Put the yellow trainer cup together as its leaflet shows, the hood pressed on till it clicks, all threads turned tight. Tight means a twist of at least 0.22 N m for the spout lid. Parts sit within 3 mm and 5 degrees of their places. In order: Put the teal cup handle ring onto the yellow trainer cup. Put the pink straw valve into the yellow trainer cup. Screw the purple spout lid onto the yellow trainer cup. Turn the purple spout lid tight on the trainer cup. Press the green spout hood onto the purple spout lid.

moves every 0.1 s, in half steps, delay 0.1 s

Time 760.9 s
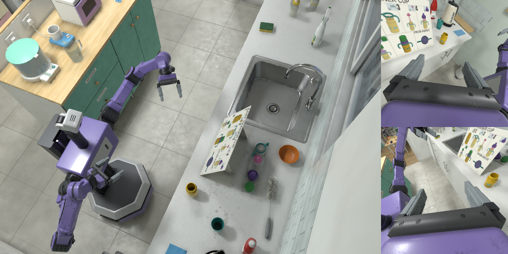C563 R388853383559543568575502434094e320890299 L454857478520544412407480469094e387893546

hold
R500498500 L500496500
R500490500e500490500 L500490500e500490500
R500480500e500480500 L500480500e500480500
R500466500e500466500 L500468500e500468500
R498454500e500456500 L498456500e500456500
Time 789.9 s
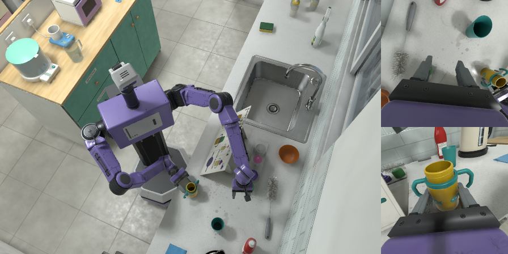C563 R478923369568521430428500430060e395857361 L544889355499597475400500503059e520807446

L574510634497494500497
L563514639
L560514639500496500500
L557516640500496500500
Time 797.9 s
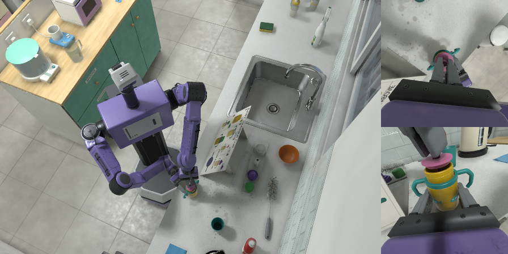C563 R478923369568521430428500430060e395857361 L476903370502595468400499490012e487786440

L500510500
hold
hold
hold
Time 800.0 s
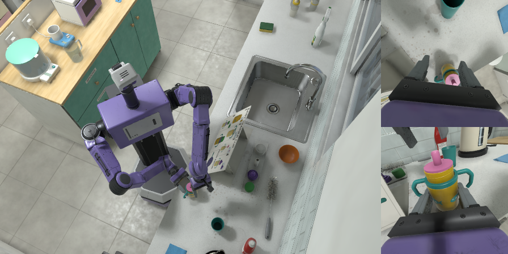C563 R478923369568521430428500430060e395857361 L495899359506596473410494456072e495791437

L613512438504448508500e525558454
L611512445504448508500
L609512455505448506500
L605512467504448508500
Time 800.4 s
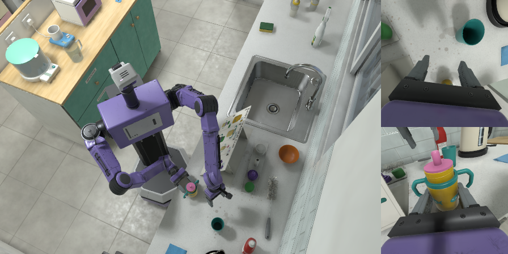C563 R478923369568521430428500430060e395857361 L513901349509597478426491433072e501801430

L600512481504448508500
L594512496504448508500
L589512510504448508500
L584512523504448508503
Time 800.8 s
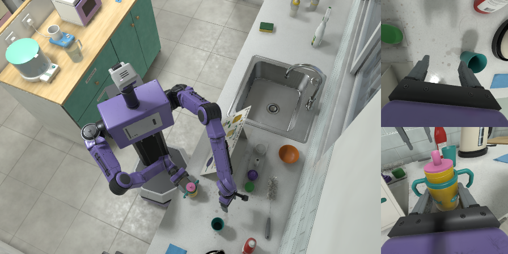C563 R478923369568521430428500430060e395857361 L528903345509598483447491415072e504809426

L578512536504448508500
L574512551505448506500
L568512563504448508500e535504527
L563512580506448509500e541496539
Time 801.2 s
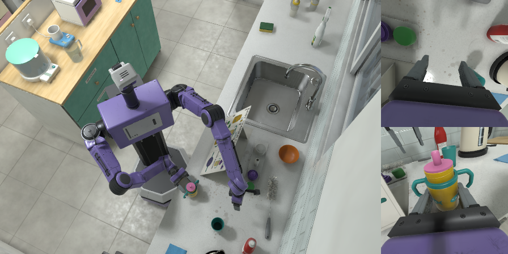C563 R478923369568521430428500430060e395857361 L542905351509599489476491403075e509813427

L558512594506448509500
L555512606506448509500
L553512615507448507500
L553514622504450508500
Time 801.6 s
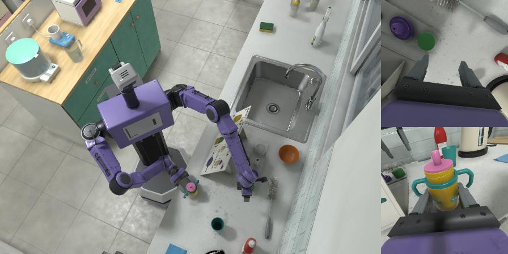C563 R478923369568521430428500430060e395857361 L550907363507600493501493400075e514812433

L555518628506452509500
L553522622504452508503
L545526606506452509500
L533526578505456506500
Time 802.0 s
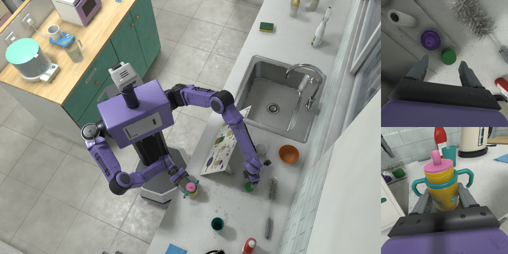C563 R478923369568521430428500430060e395857361 L560910384504600497530496405078e520808445

L519524548505464506500
L510518524505476504500
hold
hold
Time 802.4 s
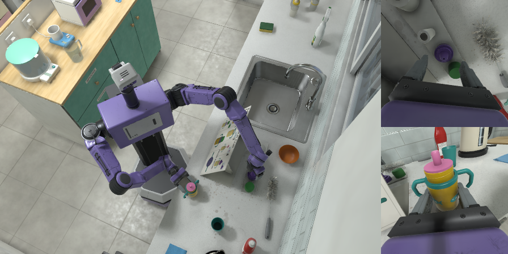C563 R478923369568521430428500430060e395857361 L563913391501600499547499412078e522809446

hold
hold
hold
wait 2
L498518499500500500497
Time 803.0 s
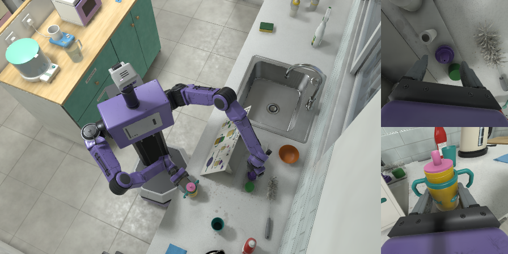C563 R478923369568521430428500430060e395857361 L563914392501600500549500413078e522809446

L498538499499498502493
L498562499
L501574498
L500570500
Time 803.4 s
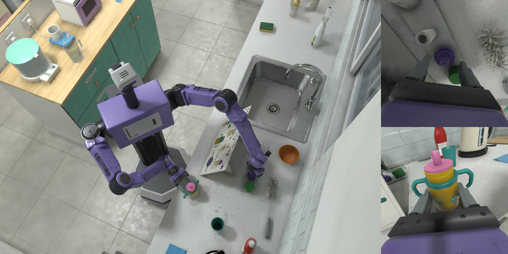C563 R478923369568521430428500430060e395857361 L563921392500600500549500413071e524814444

L500558500
L500536500
hold
hold
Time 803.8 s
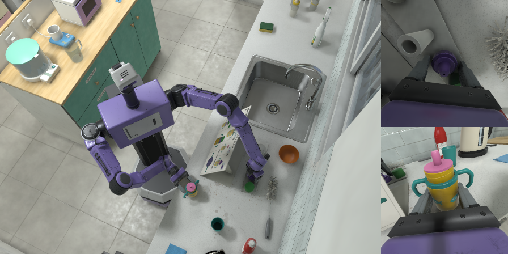C563 R478923369568521430428500430060e395857361 L563928392500600500549500413071e525818443

L500502500500500500482
hold
hold
hold
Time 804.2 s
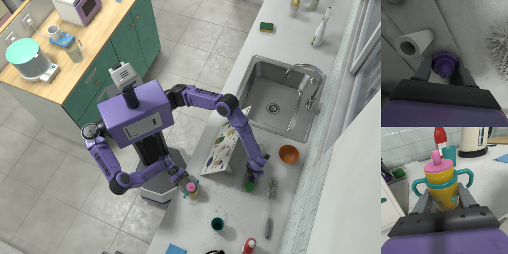C563 R478923369568521430428500430060e395857361 L563929392500600500549500413058e525819442

hold
L500500500500500500493
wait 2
L498480499
L497458498500496500500
L489428485500492500500
L476408468500488500500
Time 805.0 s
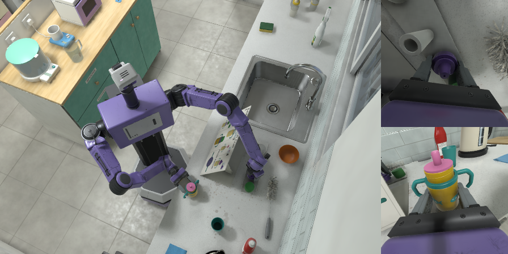C563 R478923369568521430428500430060e395857361 L563924391500600500551500414058e524816444

L459402444500486500500
L446406421500484500500
L433420405500484500500
L427430393500486500500e457490450
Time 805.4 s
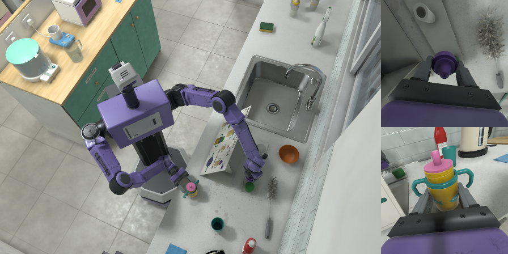C563 R478923369568521430428500430060e395857361 L556910381500600500557500418058e518809441

L422440390500486500500e460500449
L419444390500486500500
L411446394500484500500
L401448404499484502500
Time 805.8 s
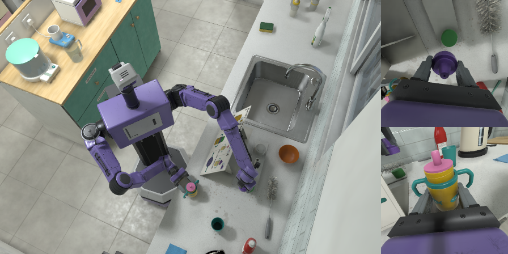C563 R478923369568521430428500430060e395857361 L546902366500600500563500422058e514809435

L388452419499482502500
L377454439499482502500
L365460465500480500500e451464492
L361466488500480500500e452452505
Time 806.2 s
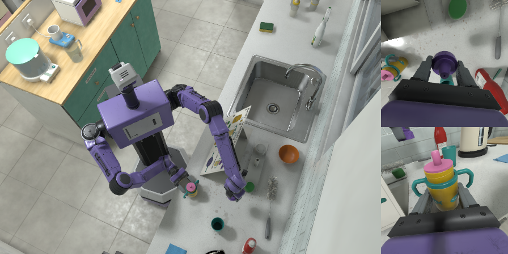C563 R478923369568521430428500430060e395857361 L526894353500600500571500429058e503806427

L358476516500482500500e453442521
L359482534500484500500e451438527
L362488551502484501500e464442536
L365492561502484501500e466446540
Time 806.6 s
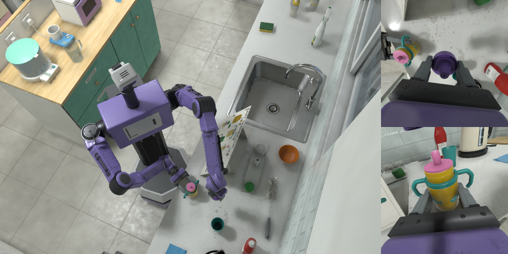C563 R478923369568521430428500430060e395857361 L505890356501600499577499436058e496797431

L367502565500484503500
L370514564500484503500
L385538558502484501500
L405560547502484501500
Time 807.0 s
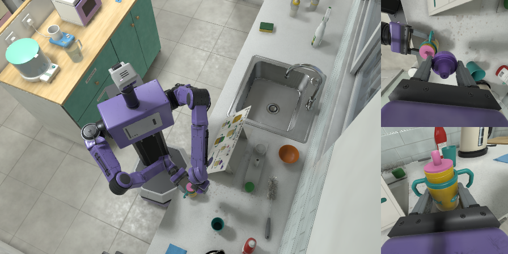C563 R478923369568521430428500430060e395857361 L487891365500600499582499442058e492791435

L438570532502486501500
L466566517
L485546507499494502500
hold
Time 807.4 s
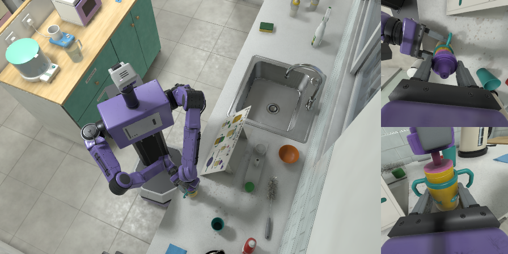C563 R478923369568521430428500430060e395857361 L477901369500600500586500448058e487791433

L499510502
hold
hold
hold
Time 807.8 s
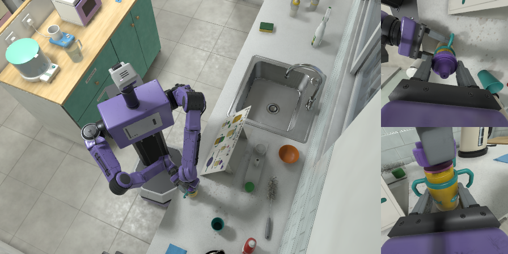C563 R478923369568521430428500430060e395857361 L476903370499600499586500449058e487792432

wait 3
L500504500501488498500
L502508501501476498500
L502512501501464498500
L500516503501460498500
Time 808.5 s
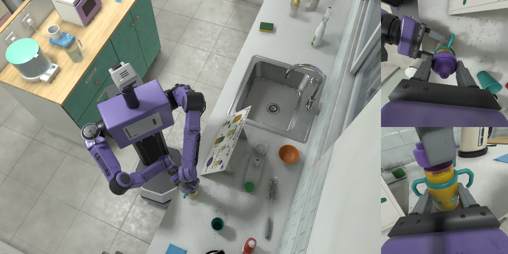C563 R478923369568521430428500430060e395857361 L477903370500600500588500453058e486792431

L500516500500460500500
L500518500500464500500
L500514500500474500500
L500512500
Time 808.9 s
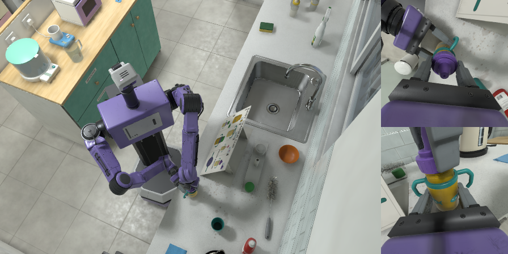C563 R478923369568521430428500430060e395857361 L477906370500600500597500474058e483793429

L500508500
hold
hold
hold
